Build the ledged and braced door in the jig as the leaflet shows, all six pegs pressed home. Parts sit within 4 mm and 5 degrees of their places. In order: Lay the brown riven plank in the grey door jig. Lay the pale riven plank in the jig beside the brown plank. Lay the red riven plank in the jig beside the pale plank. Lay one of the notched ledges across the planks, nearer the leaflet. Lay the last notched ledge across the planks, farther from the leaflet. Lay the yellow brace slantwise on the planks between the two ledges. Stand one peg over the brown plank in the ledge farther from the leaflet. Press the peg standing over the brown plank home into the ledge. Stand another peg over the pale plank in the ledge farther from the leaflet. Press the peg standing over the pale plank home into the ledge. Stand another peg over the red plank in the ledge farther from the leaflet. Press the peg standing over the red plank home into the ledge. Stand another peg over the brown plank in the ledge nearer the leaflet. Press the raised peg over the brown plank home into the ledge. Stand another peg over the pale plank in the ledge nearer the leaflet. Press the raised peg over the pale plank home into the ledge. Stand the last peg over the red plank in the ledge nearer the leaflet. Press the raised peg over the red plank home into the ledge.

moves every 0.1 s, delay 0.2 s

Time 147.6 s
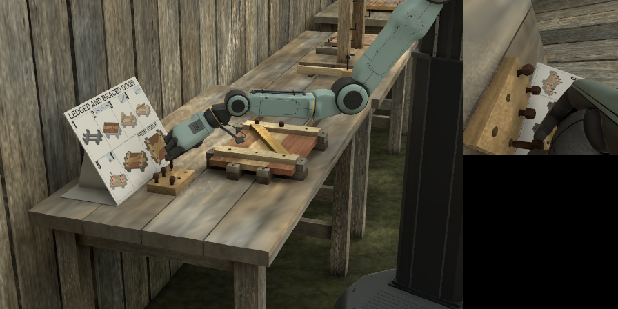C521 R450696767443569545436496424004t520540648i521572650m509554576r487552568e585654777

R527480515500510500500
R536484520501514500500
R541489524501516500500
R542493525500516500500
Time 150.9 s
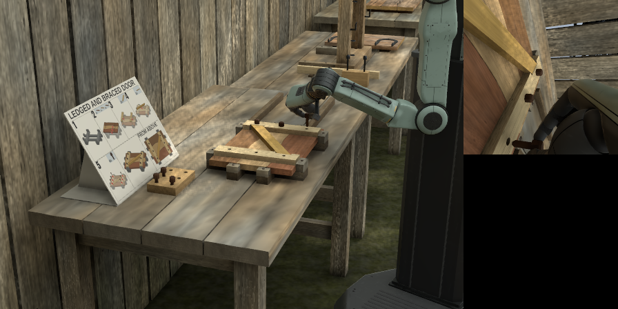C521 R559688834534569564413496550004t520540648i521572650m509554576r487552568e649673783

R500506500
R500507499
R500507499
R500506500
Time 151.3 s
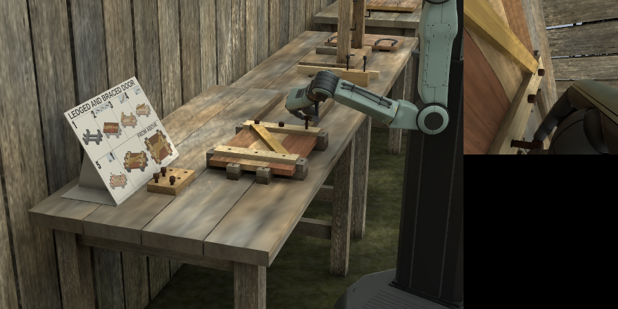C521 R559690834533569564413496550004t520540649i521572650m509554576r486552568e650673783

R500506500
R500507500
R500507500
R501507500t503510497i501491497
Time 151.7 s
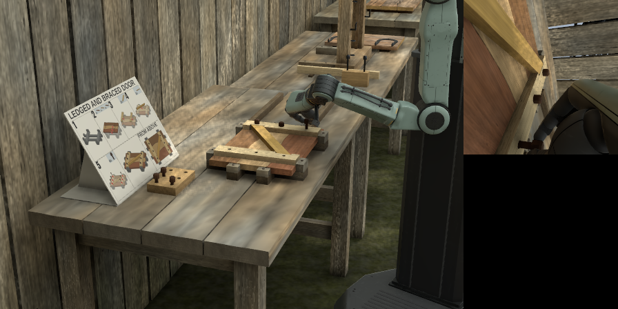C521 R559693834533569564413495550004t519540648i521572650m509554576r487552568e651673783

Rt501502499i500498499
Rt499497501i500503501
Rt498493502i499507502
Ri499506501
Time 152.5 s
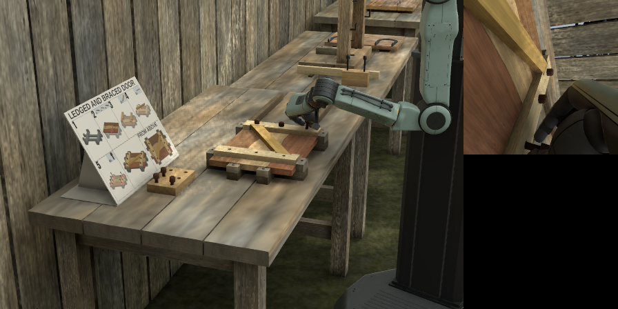C521 R559695834533569564413496550008t519538649i521575649m509554577r487551570e651673783

Rm499500506r500499505
Rm500500506r500500503
Rm500500503
R500499500m500500502
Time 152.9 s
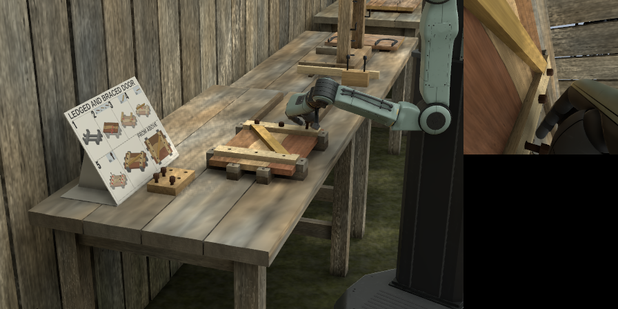C521 R559695834533569564413496550014t519533649i521580650m508552587r487548579e651673783

R500498500
R500496500
R500492500
R500488500
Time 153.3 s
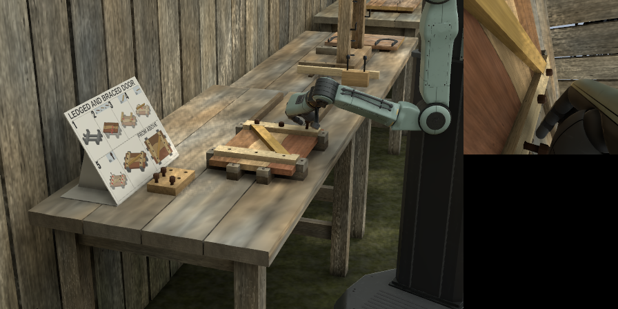C521 R559694834533569564413496550014t519533649i521580650m508552589r487549579e651673783

R498487501
R496488502
R492492504
R489497506
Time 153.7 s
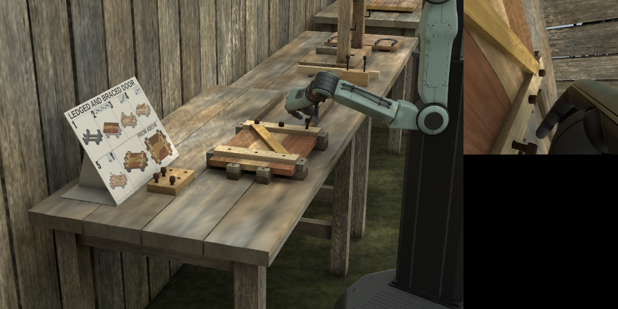C521 R557688835533569564413496550014t519533649i521580650m508552589r487549579e649673783

R490501506
R493503504
R497506502
R499508500
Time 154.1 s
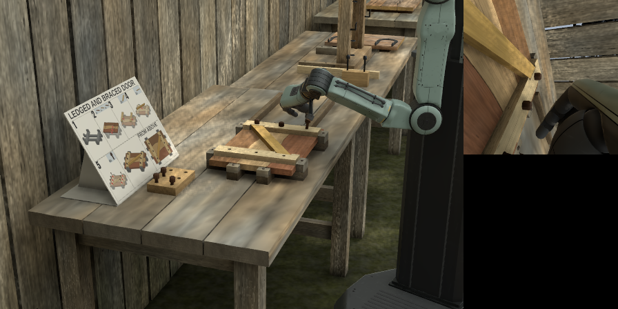C521 R554689837534569564414496550014t519533649i521580650m508552589r487549579e644673783

R500510500
R500512501
R500511501t501499500
R499510499
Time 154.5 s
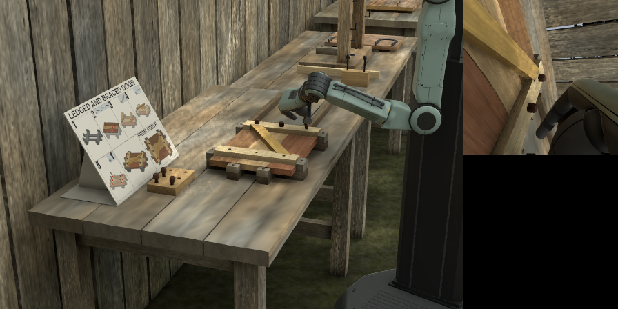C521 R553693837534569564414496550014t519532649i521580650m508552589r487549579e645673783

R499510499
R499510500t501502500
R499507500
R500504501
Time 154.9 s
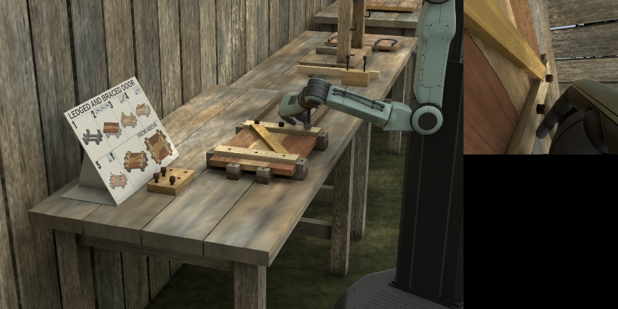C521 R553696836534569564413496550016t519531649i521580650m508552589r487549579e645673783

Rt503503500
Rt503504500
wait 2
Rt504504500
hold
Rt504505500
hold
R500499502
R500491503
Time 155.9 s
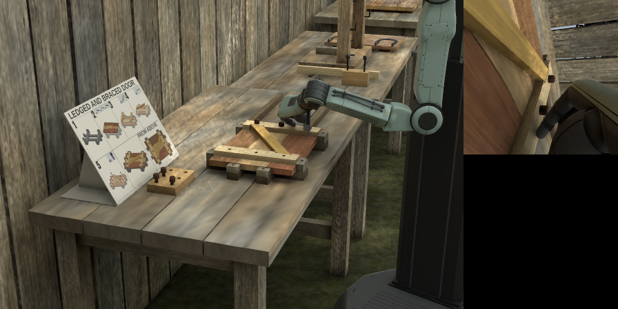C521 R553697836534569564414496550015t518532649i521580650m508552589r487549579e645673783

R502481506499500501500t503505499
R506469512496500502500
R511463518493500503500t499500500
R515463526491500504500t497497500
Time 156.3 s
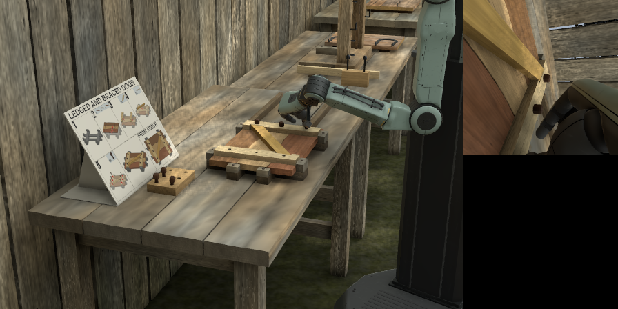C521 R553691838533570563414496550011t523536649i521580650m508552589r487549579e644673783

R517465531489500504500t497496500
R517467532489500504500
R515473528491500504500
R511481520493500503500
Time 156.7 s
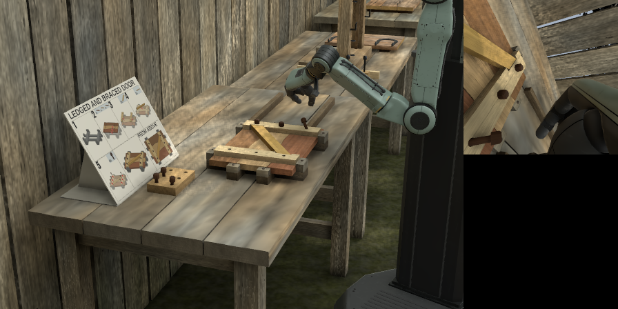C521 R560675849528581551414499550013t520533649i521580650m508552589r487549579e639673785

R507487512496500502500
R503494505
hold
hold
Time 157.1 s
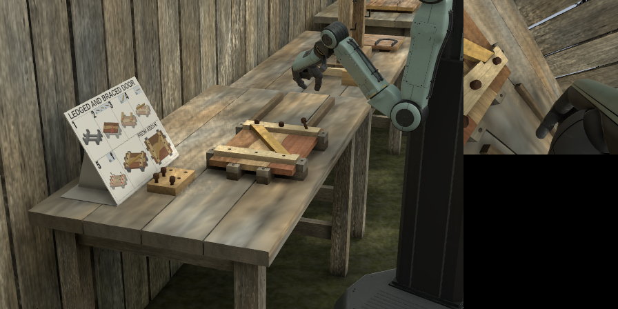C521 R564668857524587543413500550014t520533649i521580650m508552589r487549579e634672789

hold
R501493500
R500486500499499500500
R499486497497495501500
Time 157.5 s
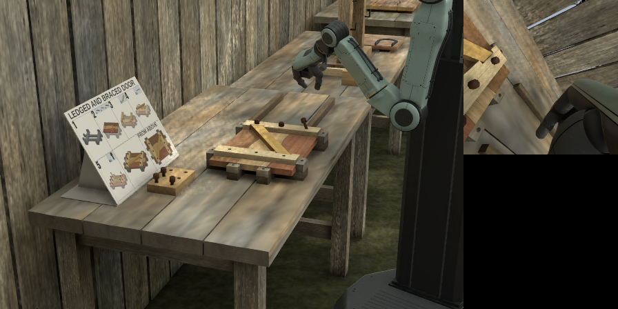C521 R564668857525587543413500550014t520533649i521580650m508552589r487549579e634672789

R499491494496490502500
R498497492495486502500
R498504491493485502500
R498507491493485503500
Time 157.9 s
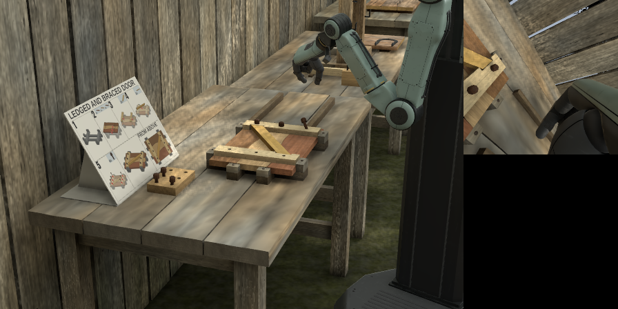C521 R563662855518589542408500540014t520533649i521580650m508552589r487549579e632672791

R498509491493484502500
R498511492493484501500
R497512492492484501500
R497512492492484501500
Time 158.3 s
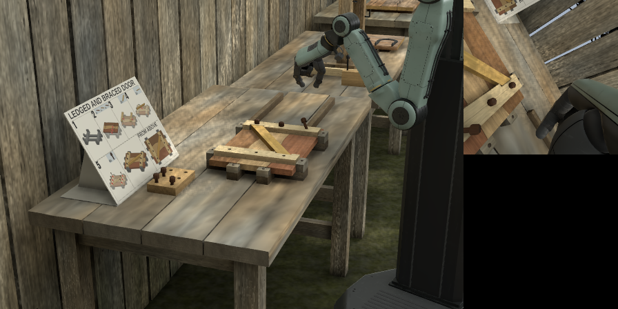C521 R562666851506593536401500516014t520533649i521580650m508552589r487549579e635672791

R497512492493485501500
R497512492493485500500
R497512492492484499500
R496513492492484499500
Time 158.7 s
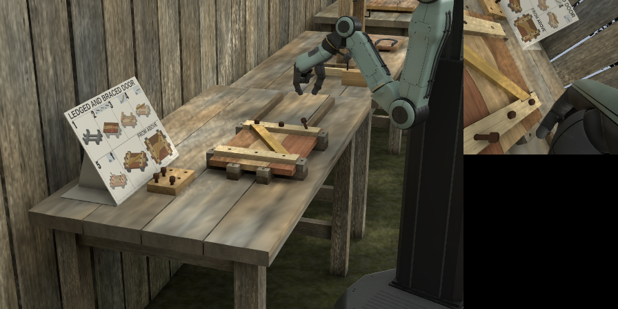C521 R560672846498597525400500492014t520533649i521580650m508552589r487549579e635672793

R496515492493485499500
R496518492494486498500
R497519494495487498500
R498518496496491498500
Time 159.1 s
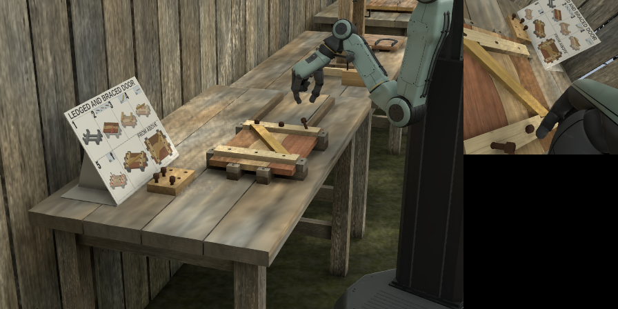C521 R558678842495599514405500468014t520533649i521580650m508552589r487549579e633671796

R498516498497495499500
R499509499
hold
hold
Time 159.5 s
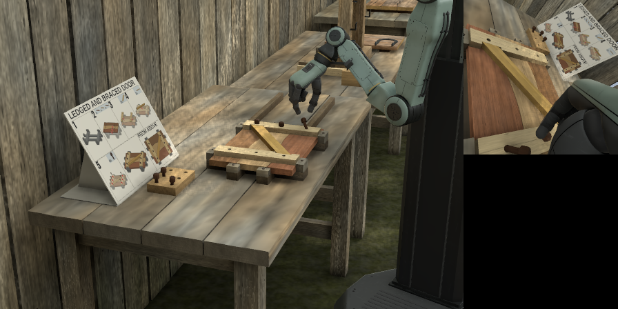C521 R557686840496600508410500457014t520533649i521580650m508552589r487549579e633671797

hold
R500505500
R500510501500501500500
R500511501
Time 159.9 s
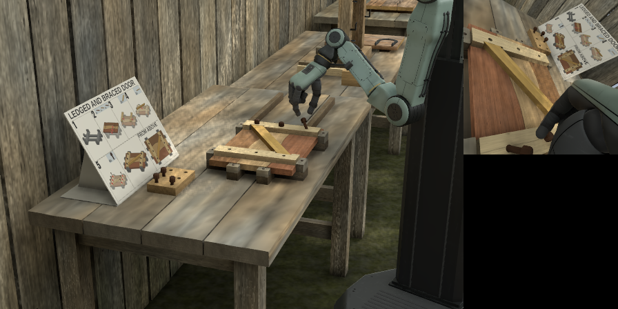C521 R557686840496600508410500457014t520533649i521580650m508552589r487549579e633671796

R500510500
R500509500
R500507500t500502500
R500505500t500505500i500497500
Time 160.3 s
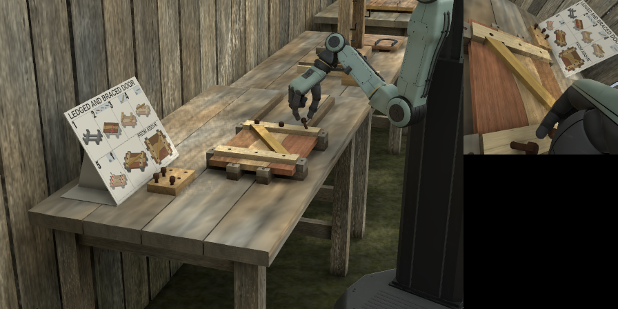C521 R557691841496600508409500458014t520533649i521580650m508552589r487549579e634672795

R500503500
Rt500504500
Rt499504500i500497500
hold
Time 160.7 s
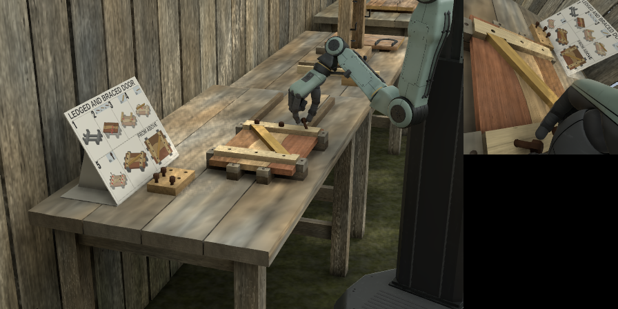C521 R557693841496600508409500458009t520537649i521577650m508552589r487549579e635672794

Rt500504500i500497500
Rt500504500i500497500
Rt501500500i500501500
Rt501508497i501492497m500500499r500500499
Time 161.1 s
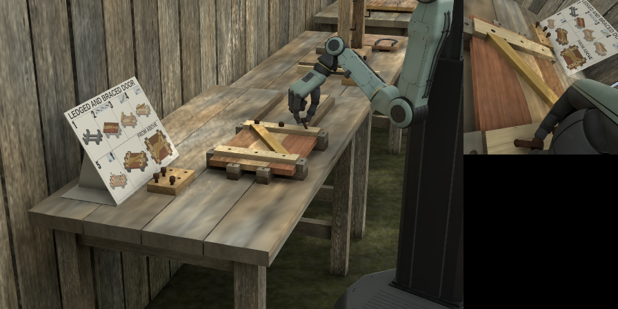C521 R557693841496600508409500458004t519541649i521575650m508552589r487549579e635672794

R500498501t502517494i503483494m500500496r500500496
R499496503500501500500t502524491i504477492
R498495503501502500500m500500496r500500496
R498494503503503500500m500500496r500500497
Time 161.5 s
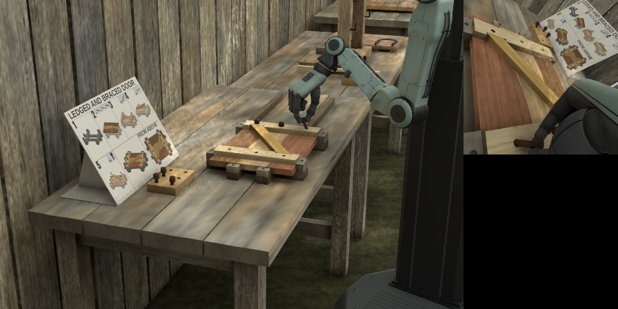C521 R557692841496600508409500458001t520542648i521573649m508553587r487549577e634672795

R500494501506506500500m500500496r500500497
R501495498508510500500m500500496r500501497
R502496495509512501500
R503497494511513501500t504523492m500500496r500501497
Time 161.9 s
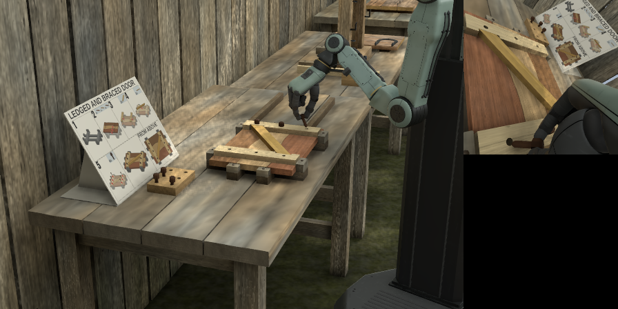C521 R557689842497599517406503467001t519543648i521573649m508553581r487549572e636672792

R503497494512514500500
R502497494511514500500m500501497r500501497
R501498494511513501500
R501499494512513501500
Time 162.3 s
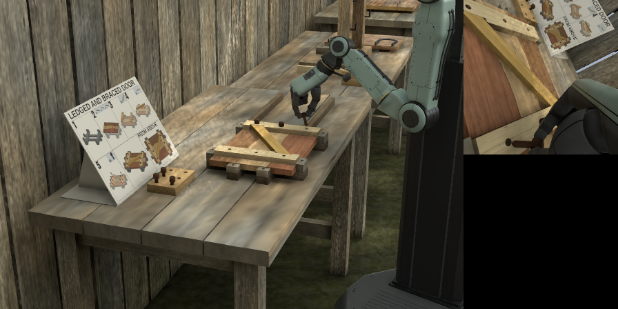C521 R558688841501595531401506486001t519543648i521573649m508553577r487550569e644673783

R502499493512514501500
R501499493511514501500
R501500494511513500500
R500501494511513500500
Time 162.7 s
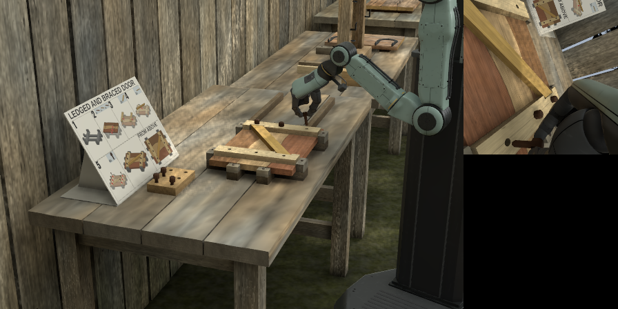C521 R559687838508588546400505509001t519543648i521573650m508554576r487551568e653673779

R500502494512514500500
R500502494512514500500
R500501494511513501500
R499501495510512501500
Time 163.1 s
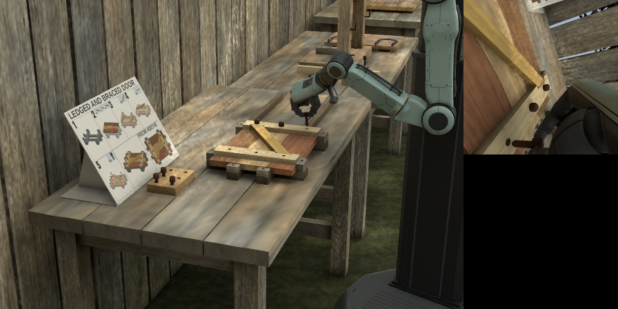C521 R559687836519579558405501530001t519543648i521573650m508554576r487551568e656672781

R499501497508510500500
R499501498506507500500
hold
hold
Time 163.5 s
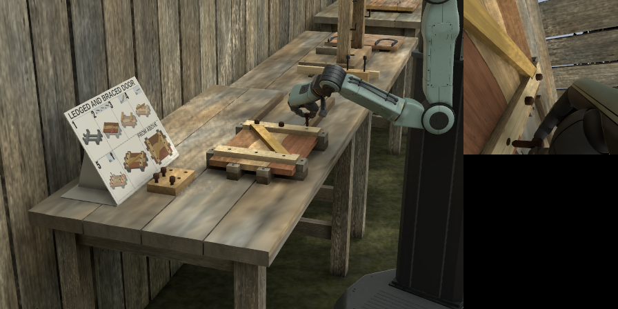C521 R559687835528571565411494545001t519543648i521573650m508554576r487551568e653673783

hold
R500502500500500502500
R501503500500500504500
R501505500500500503500
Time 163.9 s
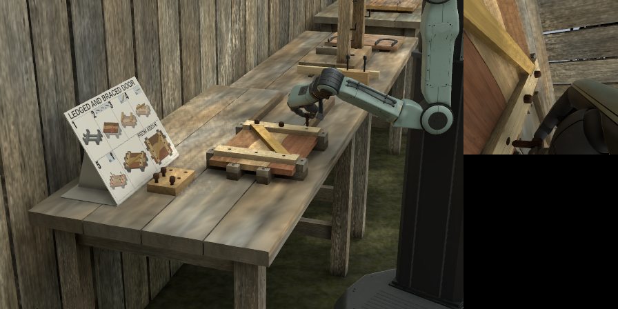C521 R559688834528570565412492547001t519543648i521573650m508554576r487551568e653673783

R501506501
R500506501
R499506500
R500506500500500501500
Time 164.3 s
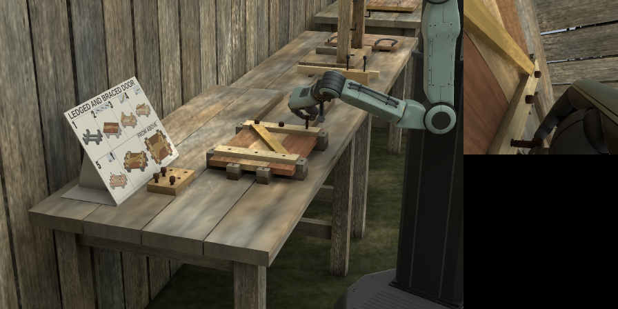C521 R560690835527571565412490547001t519543648i521573650m508554576r487551568e655672783

R500507500
R500507500
R500506500
R500507500t505522492r500501500
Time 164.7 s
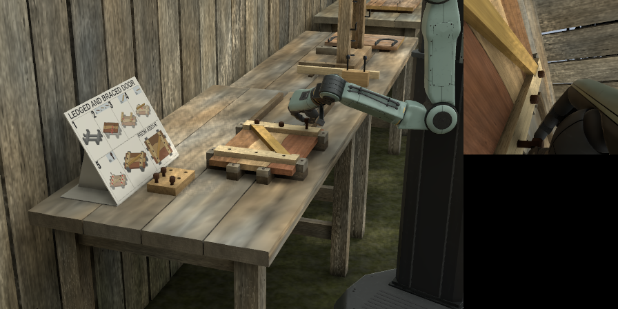C521 R559693835526571565412489547001t519543648i521573650m508554576r487551568e656672783

R501507500
R501504500
hold
hold
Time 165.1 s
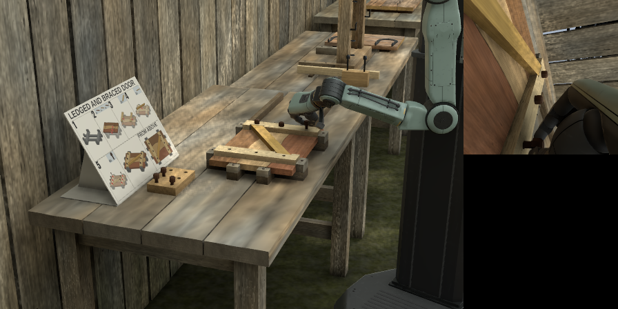C521 R559694835526571565412489547001t519543648i521573650m508554576r487552568e657672783

Rt503511496i502489496
Rt499500500i500499500
Rt500499500i500501500
hold
Rt501500500i500500499
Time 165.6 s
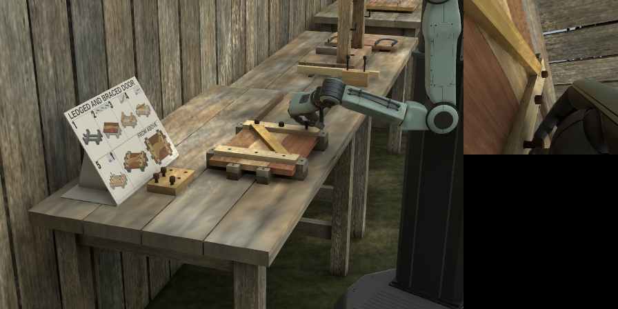C521 R559695835526571565412489547003t518542648i521574650m508554576r487552568e657672783

Rt501499500i500501500
Rt500495500i499504500m500500501r500500501
Rt501491500i499506500m500499506r500498505
Rt501493500m500499505r500497508
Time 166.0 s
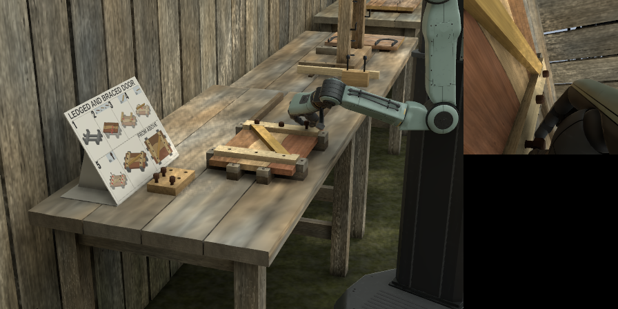C521 R559695835526571565412489547007t518540648i521577650m508554576r487552568e657672783

Ri500501500m500499509r500497508
Rr500499506
Ri500498500m500500506r500500504
R500498500
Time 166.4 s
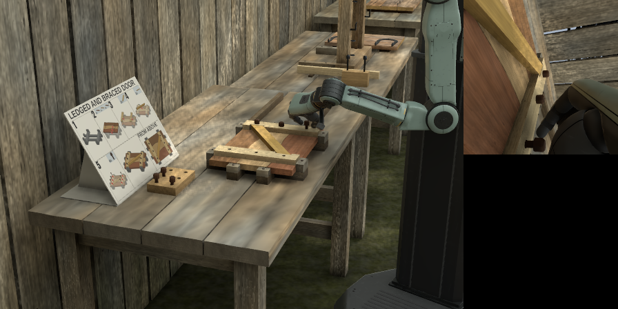C521 R560695835526571565412489547014t519533648i520581650m508552586r487548577e657672783

R500497500
R500493500m499500501
R500488500
R499486500
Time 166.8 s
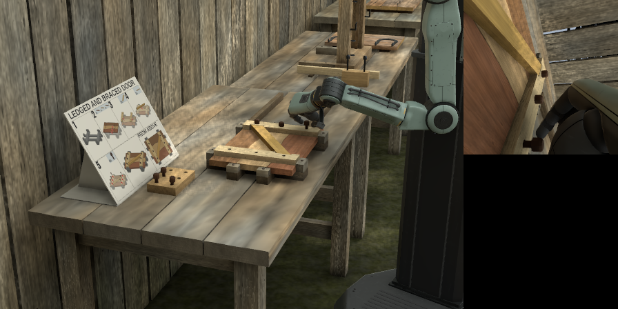C521 R560693835526571565412489547014t519533648i520580650m508552589r487548579e657672783

R496486501
R492490503
R487496506
R487500506
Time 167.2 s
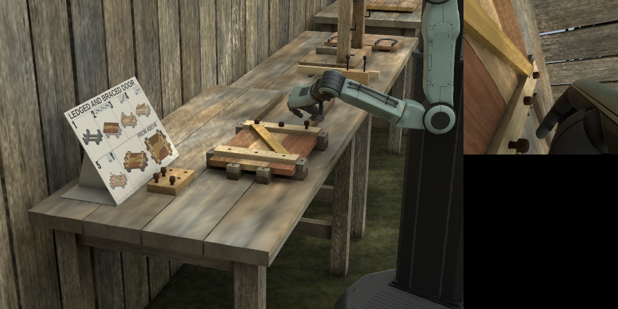C521 R558688835526571565412489547014t519533648i520580650m508552589r487548579e653673783

R491502504
R496505501
R499507500
R499509500
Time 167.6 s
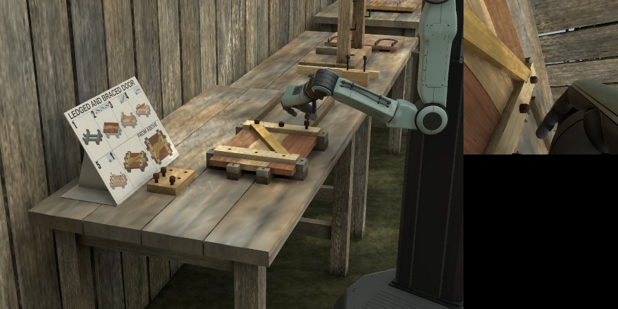C521 R554689837526571565412490547014t519533648i520580650m508552589r487548579e649673783

R499511500t502500501
R499512499t506500501
R499514499t510499501
R499516500t513499502
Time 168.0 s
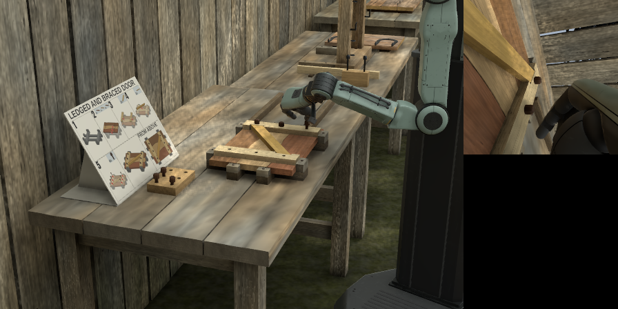C521 R553692836526571565412490547013t509534647i520580650m508552589r487548579e649673783

R500518501t518499502
R500518502t522499503
Rt526500503
Rt526500502
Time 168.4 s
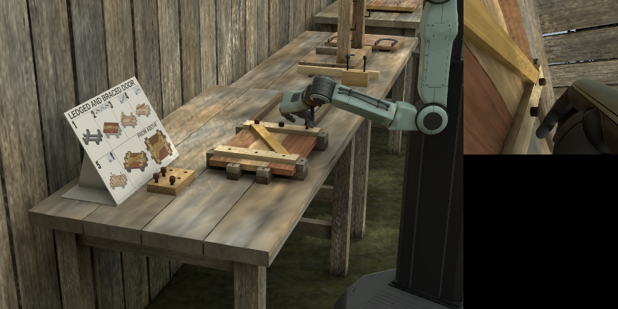C521 R553695836527570566412490547014t508533647i521580650m508552589r487548579e649673783

Rt528501501
Rt530501501
Rt531501500
R501505501t531501500
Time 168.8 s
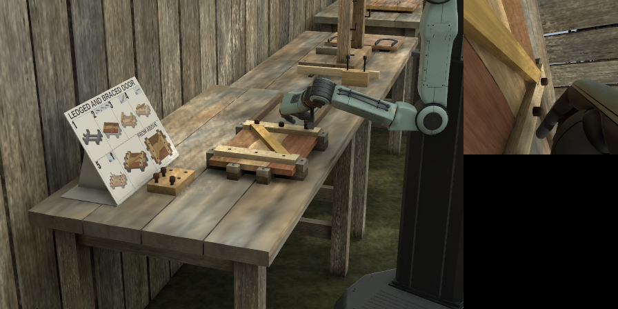C521 R553694836527570566412490547014t511533648i521580650m508552589r487548579e649673783

R501497501t531501499
R498485499499499502500t529501499
R494472494499498502500
R484470484500494501500t506500500
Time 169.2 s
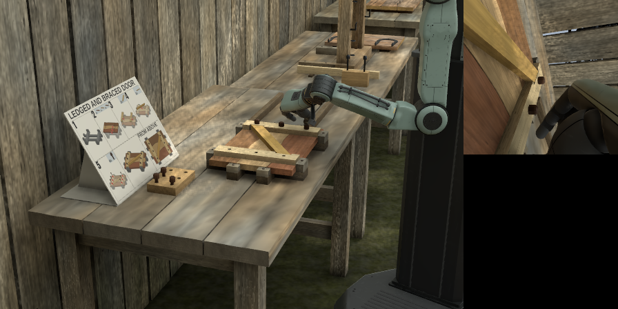C521 R553690837527571565412491546014t532533648i521580650m508552589r487548579e648673783

R474477473500488500500t487499501
R468489466500485500500t483499501
R465499464500484500500t485499500
R464503464500484499500t490500500
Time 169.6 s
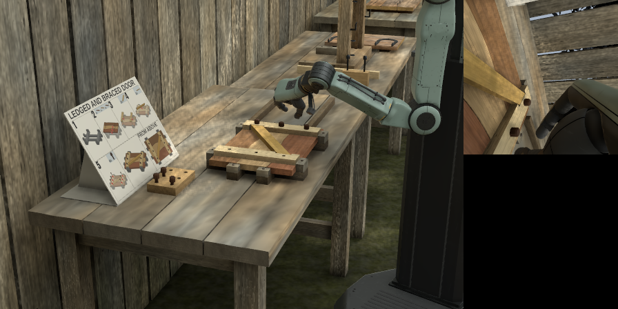C521 R542681826516571569405491531014t529533649i521580650m508552589r487548579e642673783

R464505464500483499500
R464505464500483500500
R465505464500483500500
R464504464500483500500
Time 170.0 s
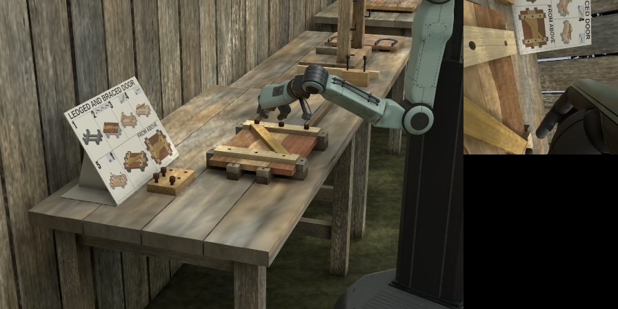C521 R525682809499570571401492507014t520533649i521580650m508552589r487548579e636673782

R464505464499483500500
R464505465499483499500
R464505465500483500500
R464505465500483500500
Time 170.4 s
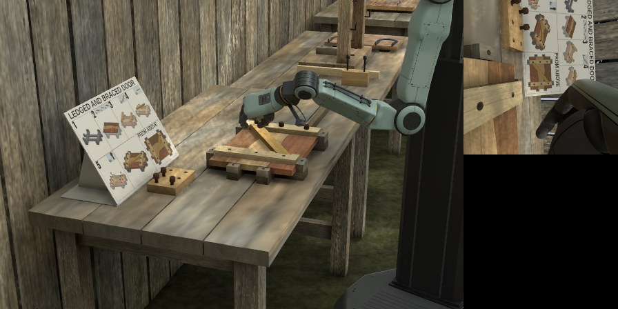C521 R509684793482570569402493482014t520533649i521580650m508552589r487548579e627672779

R464505465500483500500
R464504465500483500500
R464504465500483500500
R463505466500482500500
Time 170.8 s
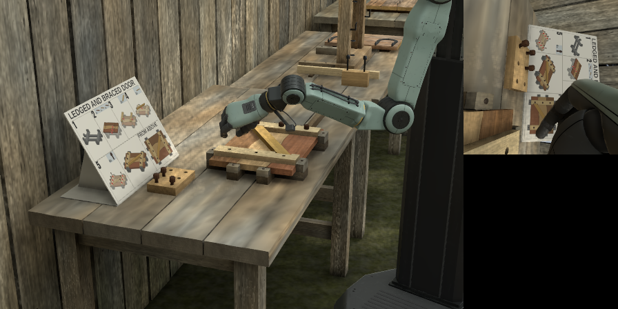C521 R492686777466569564410495458014t520533649i521580650m508552589r487548579e618669776

R463505466500482500500
R464504466499483500500
R464504466499483500500
R463505466500483500500
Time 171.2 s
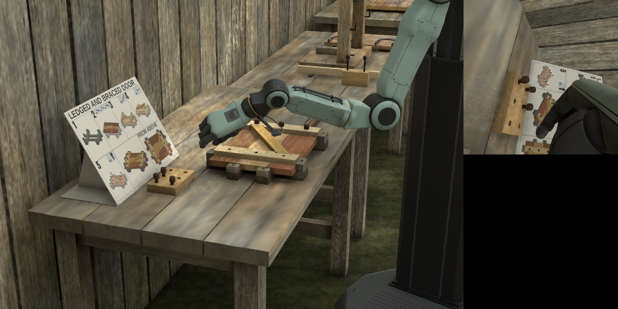C521 R474688759450569552425496434014t520533649i521580650m508552589r487548579e606665773

R463505466500483500500
R466508469500484500500
R470513473500485500500
R478516481499489501500
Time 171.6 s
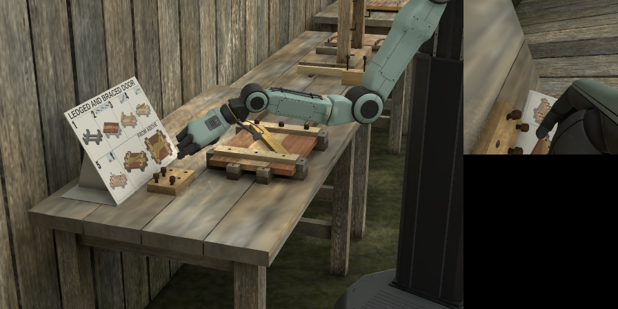C521 R459690745440569541441497419014t520533649i521580650m508552589r487548579e592657770

R488516490499494501500
R496512497
R500505500499499500500
hold
